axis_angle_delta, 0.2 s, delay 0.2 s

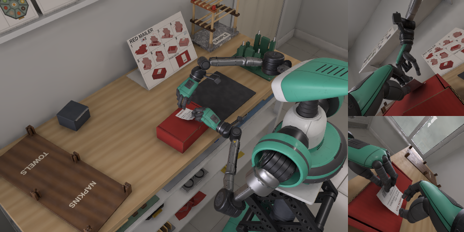R 576 -51 130, 14 1 -99, 11 99 3, 25, tips 15 27 125, 24 67 125, 6 67 125, -10 40 66, -21 40 59. L 505 -28 114, 85 -2 -53, -53 2 -85, 0, tips 14 -44 123, 24 -54 124, 6 -55 125, -10 -43 56, -22 -42 51. Base. Camera -72 1025 1330, 39 -58 -71, -83 -56 0

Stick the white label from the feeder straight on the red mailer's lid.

right position: -0.2 1.8 -3.5; rotation: 0.33 -0.39 -0.86 1.0; gripper: 2.6; thumb: 0.0 0.0 0.0; index: 0.0 -0.1 0.0; middle: 0.0 0.0 0.0; ring: 0.1 0.0 0.0; little: -0.1 0.0 0.0
left position: -0.3 0.0 -0.5; rotation: 0.63 0.78 -0.02 0.1; gripper: 0.1; thumb: -0.1 -0.9 -0.3; index: -0.1 0.4 -0.2; middle: 0.0 0.5 -0.2; ring: 0.0 0.0 0.0; little: 0.0 0.0 0.0
base: 0.0 0.0 0.0
